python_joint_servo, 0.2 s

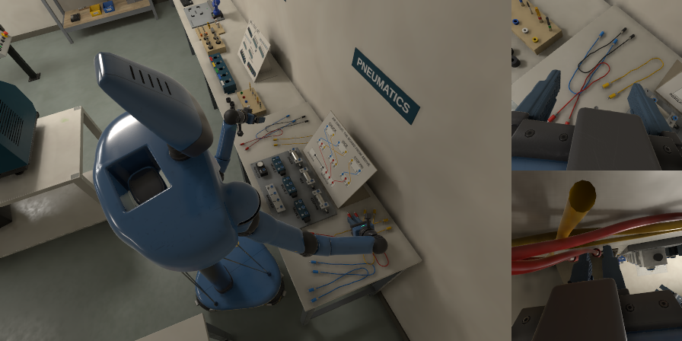R joints 32 31 51 53 -96 76, 584 -320 818, 26 78 -57, -95 32 0, 18. L joints 20 5 140 0 -95 0, 502 371 1059, 72 26 -64, 34 -94 0, 94. Torso joints 657. Base. Camera -38 -604 2134, 26 51 -82, 82 -57 -10
right.servo_j([0.556, 0.538, 0.887, 0.931, -1.674, 1.322])
right.gripper.move(0.018)
left.servo_j([0.352, 0.083, 2.446, 0.000, -1.654, -0.001])
left.gripper.move(0.094)
torso.move(0.657)
base.move(0.000, 0.000, 0.000)

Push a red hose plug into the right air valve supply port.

right.servo_j([0.537, 0.544, 0.872, 0.932, -1.649, 1.325])
right.gripper.move(0.019)
left.servo_j([0.353, 0.086, 2.441, 0.001, -1.653, -0.001])
